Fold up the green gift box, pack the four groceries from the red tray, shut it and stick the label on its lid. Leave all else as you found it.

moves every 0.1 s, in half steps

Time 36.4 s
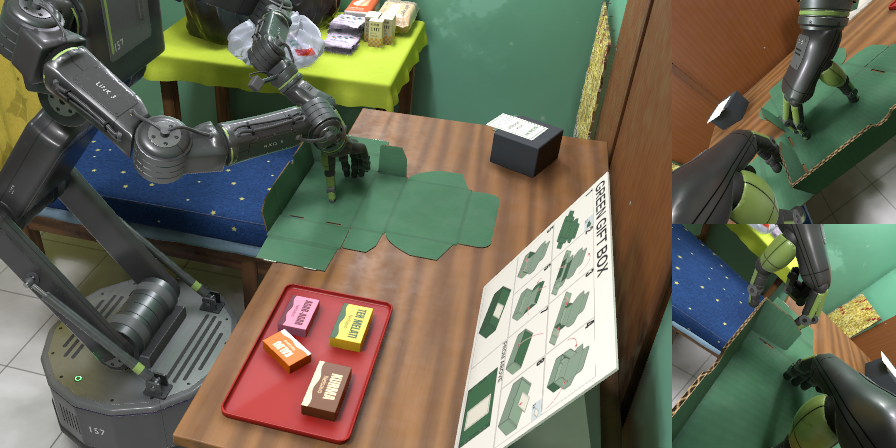C535 R508702574510599498538498593090t512495624i520600625m503599625r487601622l472600605e433652515 L498695604512599495407513534047t515484624i523422625m506421625r490460566l479461559e465652694

L501490472505492507500t500491499i500506500m500505499r500500498l500500498
L498494475503492505500t501486498i500507499m500506498r500500497
L497496473502494504500t500498500i501503500m500503500r500500501l500500501
L497496473t502503501i501503500m500504501
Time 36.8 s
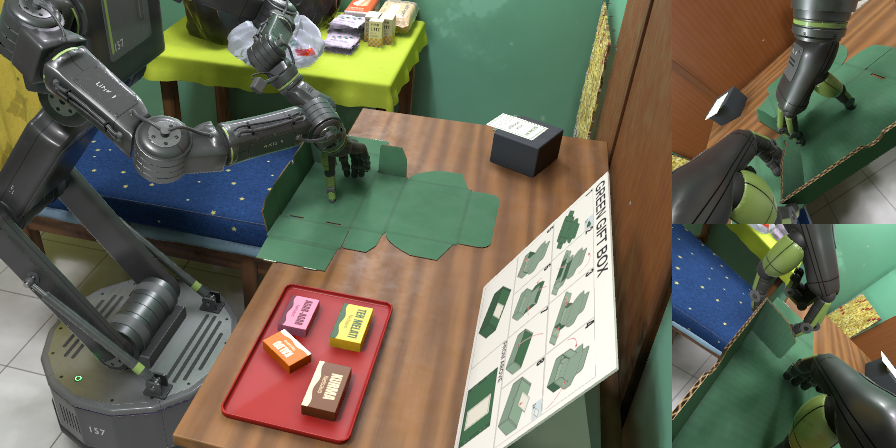C535 R508702574510599498538498593090t512494624i520600625m503599625r487601622l472600605e433652515 L497694600508600498405509529037t511479624i523428625m506426625r490460565l479461559e468653686

L496496475t504501500i500499500m500498501
L496498480t502493499i500501500m500501500r500500499l500500499
L493500483t501490498m500501499r500500497l501500497
L495500485t501492499i500502500e506498487
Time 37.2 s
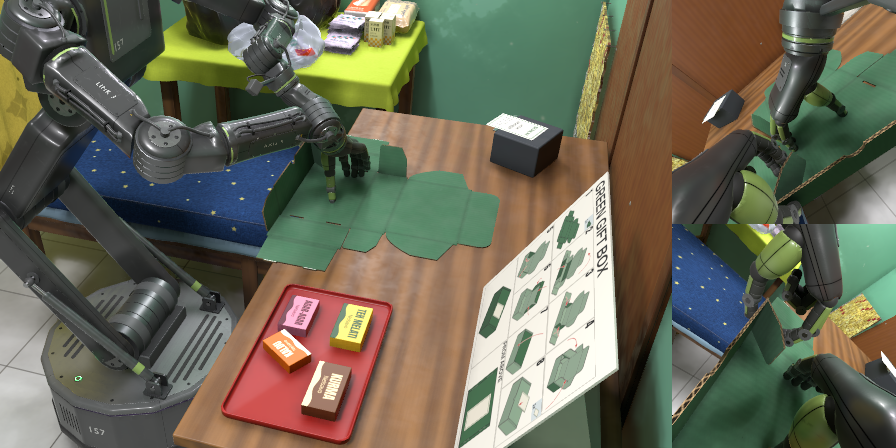C535 R508702574510599498538498593090t512494624i520600625m503599625r487601622l472600605e433652515 L495693596509600498405509529034t514477624i523428625m506427625r490460564l479461558e469654682

L495500485t501494499i500503499r500500497l501499497
L495500488t501495499i500504499m500501499r500500497
L494500489t501494499m500502500l500500498
L495500490t501498500i500501500m500499500r500500497l500500498
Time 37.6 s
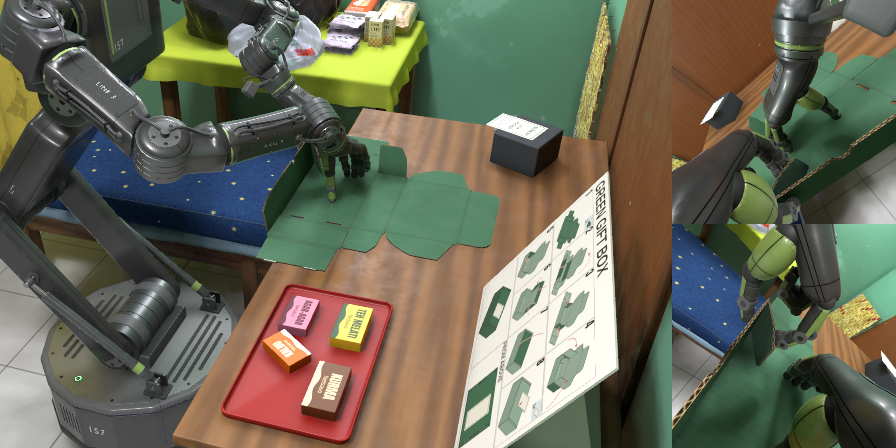C535 R508702574510599498538498593090t512494624i520600625m503599625r487601622l472600605e433652515 L493693594509600498405509529028t514473623i523431624m506429624r490460561l479460555e470654680

L495500493t500501501i500499501l500500498
L495500493t500499500i500502500m500501500r500499498l500499498
L495500493
L497500495t500496499m500503500l500499499
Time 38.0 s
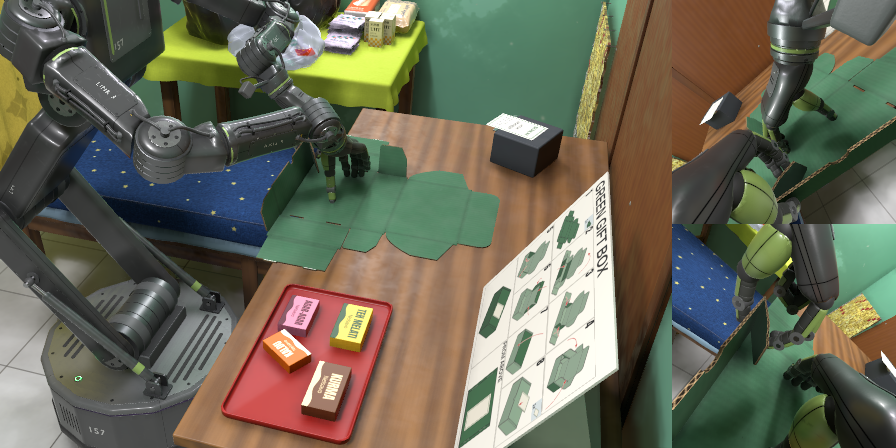C535 R508702574510599498538498593090t512494624i520600625m503599625r487601622l472600605e433652515 L492693593509600498405509529028t514474624i523432625m506430624r490459559l479459553e470655679

L495500496r499499499
hold
hold
L503498497t501498500i500502500r500499500
